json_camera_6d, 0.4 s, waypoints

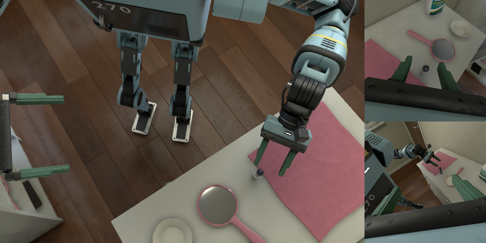R -211 21 574, 89 -4 45, 15 97 -20, 110. L 224 113 858, -30 87 39, -92 -38 14, 56. Camera 976, 1 -33 -94
{"right": {"position": [-0.211, 0.021, 0.574], "rotation": [0.423, -0.246, -0.872, 0.147, 0.968, -0.202], "gripper": 0.110}, "left": {"position": [0.224, 0.113, 0.858], "rotation": [-0.267, 0.313, -0.911, -0.915, -0.378, 0.138], "gripper": 0.056}}

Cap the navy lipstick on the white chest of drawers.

{"right": {"position": [-0.212, 0.021, 0.574], "rotation": [0.423, -0.245, -0.872, 0.147, 0.969, -0.201], "gripper": 0.110}, "left": {"position": [0.263, 0.086, 0.827], "rotation": [-0.267, 0.314, -0.911, -0.915, -0.379, 0.138], "gripper": 0.056}}
